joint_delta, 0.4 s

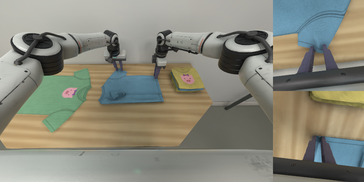R joints 92 9 -116 44 -70 74 -60, 616 -139 795, 0 0 -100, -100 -3 0, 16. L joints 91 5 -120 36 -72 61 -147, 689 131 797, 25 0 -97, -3 100 0, 27. Torso joints 303. Base. Head 0 54. Camera 142 0 1262, 59 0 -81, 0 -100 0

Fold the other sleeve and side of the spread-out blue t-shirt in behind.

R502510500520499494509494 L495497501491502503495485 B500500500 E500500
